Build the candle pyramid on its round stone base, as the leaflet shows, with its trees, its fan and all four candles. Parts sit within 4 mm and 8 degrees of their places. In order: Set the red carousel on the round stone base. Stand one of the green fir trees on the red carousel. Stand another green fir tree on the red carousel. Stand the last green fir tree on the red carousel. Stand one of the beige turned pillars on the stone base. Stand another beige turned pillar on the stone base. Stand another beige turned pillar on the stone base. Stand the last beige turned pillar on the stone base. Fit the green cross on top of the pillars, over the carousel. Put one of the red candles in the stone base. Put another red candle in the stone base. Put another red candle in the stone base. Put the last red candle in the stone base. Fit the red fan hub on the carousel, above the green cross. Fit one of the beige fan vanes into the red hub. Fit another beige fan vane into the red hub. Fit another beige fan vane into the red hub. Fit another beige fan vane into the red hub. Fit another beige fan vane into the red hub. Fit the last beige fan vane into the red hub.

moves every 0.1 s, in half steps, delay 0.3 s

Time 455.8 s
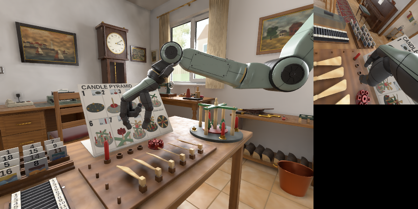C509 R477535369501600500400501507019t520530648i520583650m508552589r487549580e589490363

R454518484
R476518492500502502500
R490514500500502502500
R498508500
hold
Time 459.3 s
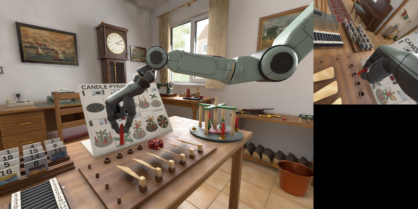C509 R471538372499600500401499511001t520540648i522568650m508554576r487551568e588489364

R585500574500490498500
R582500572500492498500
R584500572500492498500
R585500574500490498500
R585500574500490498500
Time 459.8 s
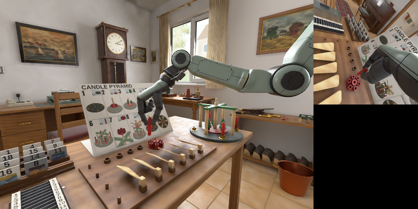C509 R495537391499600500400499502001t520540648i522568650m508554576r487551568e606500371

R585500574500490498500
R582500572500490498500
R583500574500490498500
R585500574500490498500
R585502574500490498500
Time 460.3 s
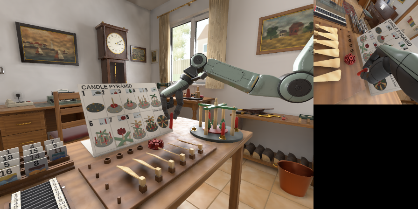C509 R518537410499600500400499493001t520540648i522568650m508554576r487551568e620505376

R582504572502492498500
R573512564502492498500
R554524549500494498500
R534530530500496498500
R514528512
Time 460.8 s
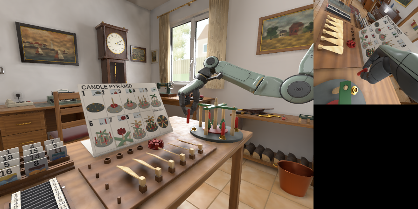C509 R543537432499600501401499484001t520540648i522568650m508554576r487551568e630507383

R502520502
hold
hold
hold
hold
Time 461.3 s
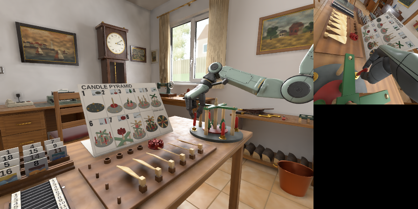C509 R549543437500600500402500481001t520540648i522568650m508554576r487551568e632507383

hold
R500502500
R498504502500500498500
R498508502
R500510500
R500510500
R500510500
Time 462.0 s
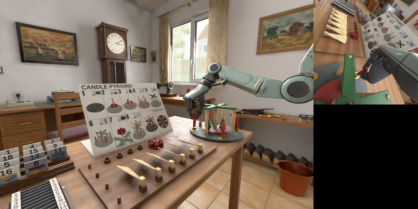C509 R549544437501600500402501481001t520540648i522568650m508554576r487551568e631507384

R500510500
R502512500
R500510500
R500508500
R500504500
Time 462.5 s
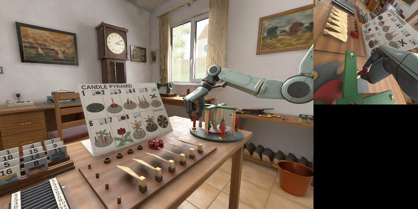C509 R549547437501600500402501481001t520540648i522568650m508554576r487551568e631507383

hold
hold
Rt501508498i501492498
R500498500t500501500i500499500
Rt500499500i500501500
Rt500499500
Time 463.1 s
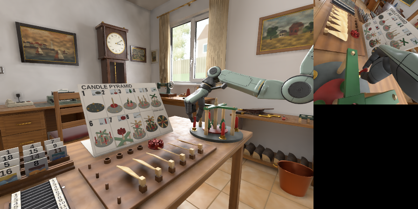C509 R549548437501600500402501481001t520540648i522568650m508554576r487551568e632507383

Ri500500499
Rt500499500i500501500
hold
R500488500t500497500i499503500
R500472500t500494500i499508500m500500502r500499504
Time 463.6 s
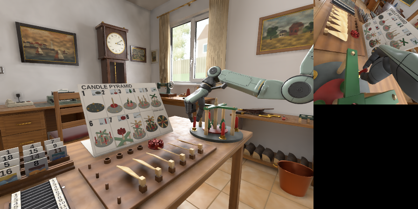C509 R549548437501600500402501481004t519538648i522570650m508554576r487551568e632507383

R493458495500498500500t500491500i498511500m500499509r500499506
R485450486500496500500t500489500i498513500m500500507r500499506
R465462466500490500500t500488500i499512500m500500504r500499506
R439490444498482500500t500488500i499511500m500498505r500499505
R424510430498478498500t500489500i500511500m500498505r500499504
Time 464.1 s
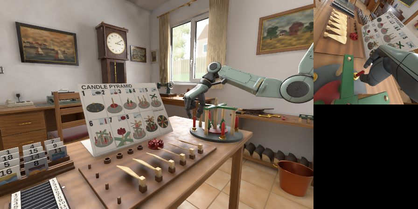C509 R548540436501600501402501480019t519529648i520582650m508553583r487550574e630506384

R422516427500478500500t500489500i500511500m500499504
R422518429500478502500t500489500i500511500m500501503
R424518428498478502500t500491500i500509500r500500501
R424516428498478502500t500496500
R424518428500480502500
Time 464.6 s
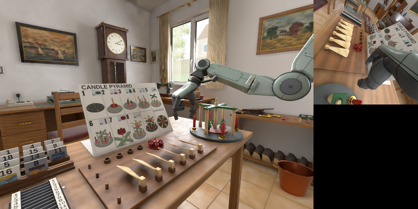C509 R530540420501600501407501463043t519513649i519598650m508551588r487548579e622504384

R426520430500480502500
R431522433498480502500
R439524442498482502500
R449528452498486502500
R464528468498490502500
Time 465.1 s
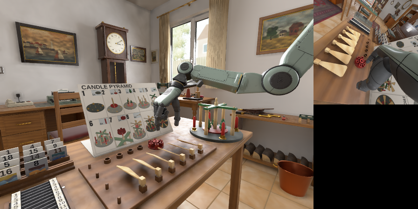C509 R507546399501600500417501444053t519507649i519605650m508552590r487548580e605498382

R481524483
R493514493501498504500
hold
hold
hold
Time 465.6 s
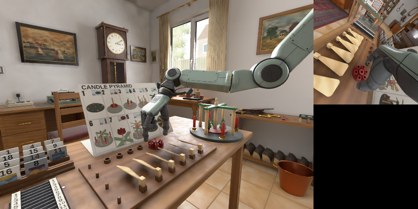C509 R499553391500600500422500437053t519507649i519605650m508552590r487548580e598493381

hold
R500516500t500504500
R500530500t500506500i500497500
R500532500t500506500
R500522500t501505500i500497500
R502512500t501504500i500497500
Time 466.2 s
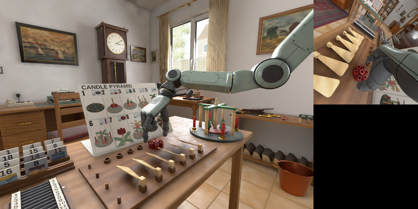C509 R499555391500600500423500437051t519509649i519605650m508552590r487548580e598493381

Rt500504500i500497500
Rt500504500i500496500
Rt500504500i500496500
Rt500504500i500496500
Rt500504500i500496500
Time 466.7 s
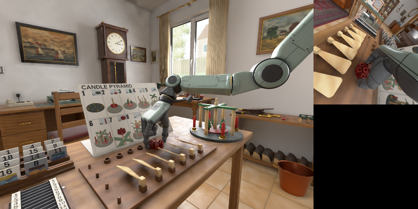C509 R499559391500600500423500437042t520515649i519600650m508552590r487548580e598493381

Rt500502500i500497500
Rt501508499i501492499m500500497r500500497
Rt501514498i502486498m500499496r500500496
Rt501514498i502485498
R500496500t501516498i502484498m500500496r500500496
R500482500i501484498m500500496
R500466500m500500496r500500497
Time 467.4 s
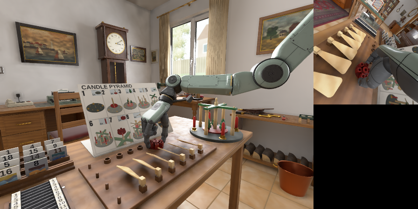C509 R499559391499600500423500437035t520519649i520596650m508552587r487548577e598493381

R500448502m500500496r500501497
R505436503500502498500
R527436515500510498500m500500496r500501497
R550442530500518500500
R568448540498524500500m500501498r500501497
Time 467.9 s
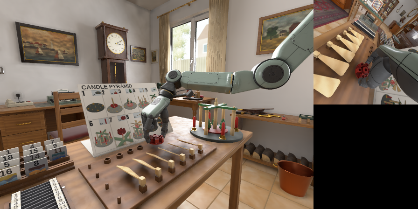C509 R499552391499600500422500437035t520519649i519595650m508552581r487549572e599494380

R579452545498530500500
R584458548500532498500m500502499r500502498
R584460548500532498500
R584460550500532498500
R586462549500532498500
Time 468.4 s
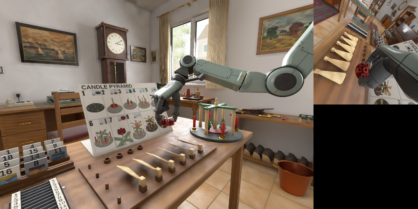C509 R513536399498600500412499452035t520519649i519595650m508552577r487550568e612501379

R586462549500532498500
R585462552500530498500
R584462550499530496500
R584462550501532496500
R584460550502532498500
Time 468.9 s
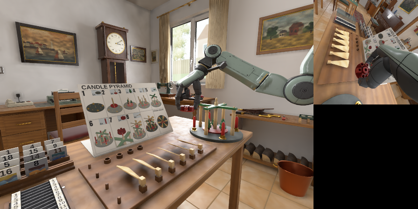C509 R537525412498600500402498481036t520519649i519595650m508554576r487552567e627508377

R586462549500532498500
R587464551500532498500
R584466550500532498500
R569482542500526498500
R550504532502518498500
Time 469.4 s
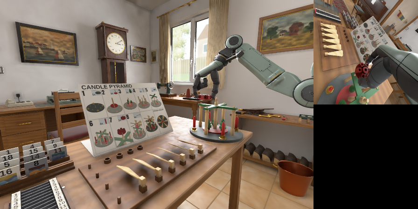C509 R560514425499600500401499511036t520519649i519595650m508554576r487552567e637510376

R528518517502512498500
R511522506
R502516502500500498500
hold
hold
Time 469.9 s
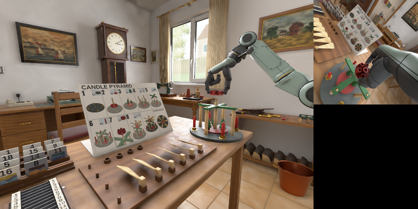C509 R577512435499600500405499532036t520519649i519595650m508554576r487552567e643511374

hold
hold
hold
R500504500
R500510498
R500512498
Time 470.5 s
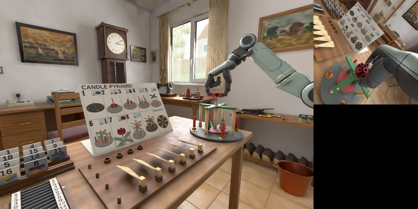C509 R577514435500600500405500532036t520519649i519595650m508554576r487552567e643511374

R500510500
R500510500
R500512500
R500512500
R500510500
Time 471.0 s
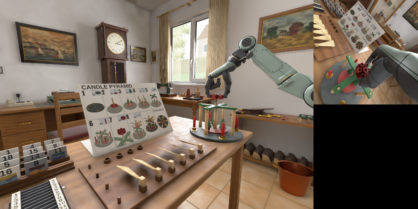C509 R577516435500600500405500532036t520519649i519595650m508554576r487552567e644511372

R500510500
R500510500
R500510500
R500506500
R500502500
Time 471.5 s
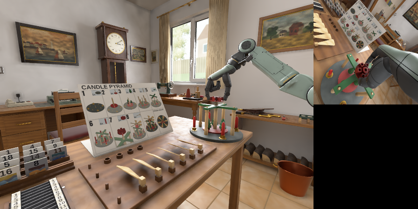C509 R577519435500600500405500532036t520519649i519595650m508554576r487552567e645512371

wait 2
Rt500511499i501490500
R500500500t500502500i500498500
Rt500499500i500501500
hold
Rt500499500
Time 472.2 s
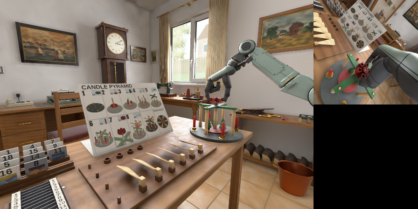C509 R577520435500600500405500532036t519519649i519596650m508554576r487552567e645512370

R500498500t500499500i500501500
R500484500t500496500i500503500
R500472500t500491500i500508500m500499505r500498504
R500472500i500506500m500498508r500497507
R500480500t500495500i500503500m500498509r500497508
R500488500m500500507r500499507
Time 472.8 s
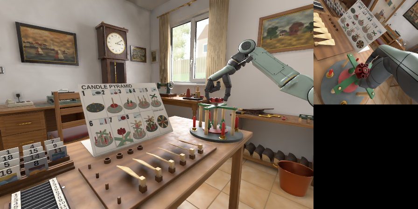C509 R577519435500600500405499532041t520516649i519598650m508554576r487552567e645512371

Rm500501505r500500505
Rm500501503r500500504
Rr500500502
R500500498500498500500t500502500i500498500m500500501
R494492491500494500500t500505500i500495500
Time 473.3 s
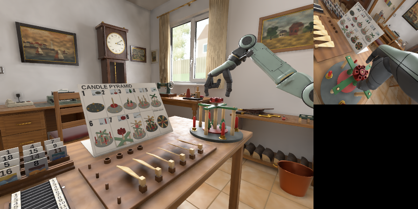C509 R577514435500600500405499532050t519509649i519604650m508552588r487549578e643511373

R486488478502490500500t500508500i500492500
R472500456506480499500t500510500i500490500
R460516436508472499500t500511500i500489500
R457526429508468499500t500510500i500489500
R456530427508466499500t500510500i501489500
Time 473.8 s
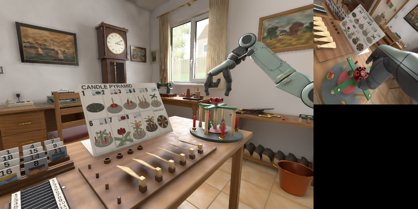C509 R575513432500600501404499528044t519513649i519599650m508552589r487548579e642511373

R457534429508466501500t500509500i501495500
R457536429509466503500t500503500i500495500
R457538429509466503500t500503500i500497500
R456536427509466503500t500502499i500495499
R456536427509466503500t500501500i500499500
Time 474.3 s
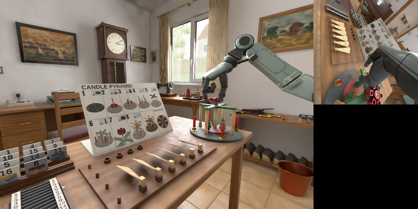C509 R562521412500599510400500495019t519530649i520583650m508552589r487548580e645512364

R459538428507466505500t500502500i500497500
R459540430507466505500t501507499i501493499m500500498r500500498
R459540432507468505500t500501500i500501500m500500501r500500501
R462544438505470505500t500498500i500503500m500500501r500500501
R467550443503474506500
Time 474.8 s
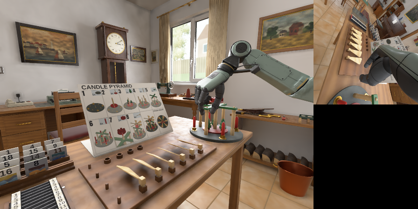C509 R551530395495598518406501467016t519532649i520580650m508552589r487548580e646512361

R474552456503480506500
R482552471503486504500
R491542485500492502500
R497528494
hold
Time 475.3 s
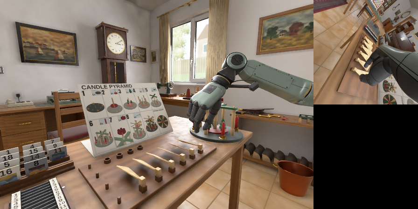C509 R540544378486597521418501443015t519532648i521580650m508552590r487549580e647513359

R500504500
hold
hold
hold
R500514500t500503500i500498500
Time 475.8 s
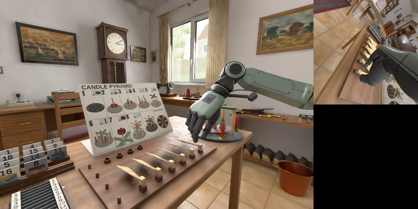C509 R539549377485597521420500441015t519532648i521580650m508552590r487549580e648513359

R500530500t500505500i500497500
R500532500i500497500
R500522500t500504500i500496500
R502512500t500503500i500496500
R502504500t500503500i500496500
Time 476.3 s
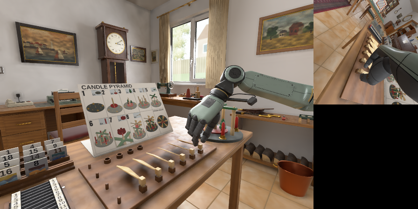C509 R539553377485597521420500441011t520535648i521578650m508552590r487549580e649513359

Rt500504500i501496500
Ri501496500
Rt500504500i501496500
Rt500504500i500496500
Rt499500500i499500500
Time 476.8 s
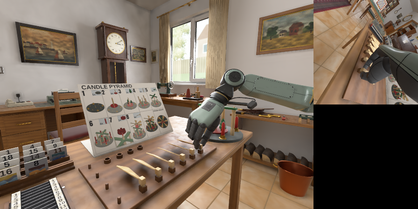C509 R539556377485597521419500441003t520541649i521572650m508552590r487549580e650513358

Rt500506498i500494498m500500498r500500498
Rt501513495i502487495m500499496r500500496
Rt502517494i503483494
R500496500m500500496r500500496
R500482500m500500496r500500497
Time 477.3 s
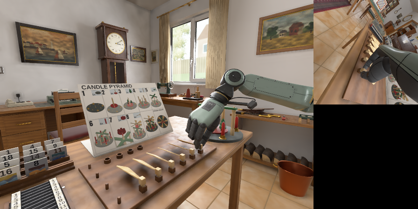C509 R539556377485597521419500441000t520543648i521570650m508553589r487549579e650513358

R500466500m500500496r500500497
R500450500m500500496r500500497
R500438502m500500496r500501497
R504424511500502500500
R513414526500506500500m500500497r500501497
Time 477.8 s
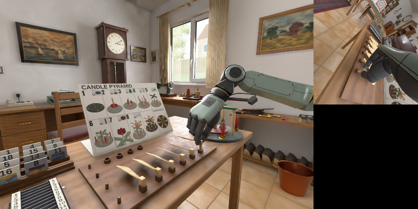C509 R539549377485597521419500441000t520544648i522569650m508552582r487549573e648513359

R525420548500512500500
R537434569502518500500m500501498r500501498
R543448582502520500500
R546456587502522500500m500502498r500502499
R547460589504522499500
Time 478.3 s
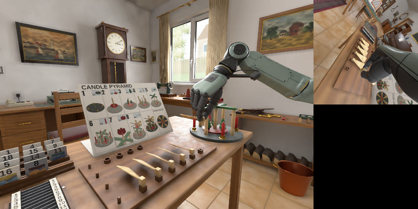C509 R543530384485596522416499446000t520544648i522569650m508552578r487550569e645512361

R547462589504524499500
R547462589504524499500
R547460589504522499500
R547460591504522497500
R545462591504524497500
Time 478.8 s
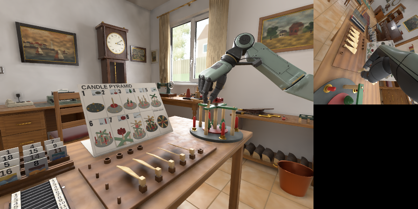C509 R558516410490596527406499466000t520544648i522569650m508555575r487552568e643512365

R545464589504524499500
R544470586504522499500
R537488570502518498500
R527508550502514498500
R513518526
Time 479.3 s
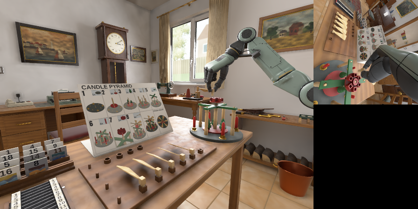C509 R570507432495595530401500485000t520544648i522569650m508555575r487552568e640511374

R503520508
R500512500
hold
R500502500
hold
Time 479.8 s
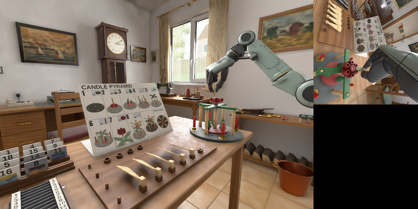C509 R575510441498595531400501493000t520544648i522569650m508555575r487552568e641510377

R500500500
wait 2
R500502500500500502500
R500504500501500504500
R502508498501500504500
R502510498
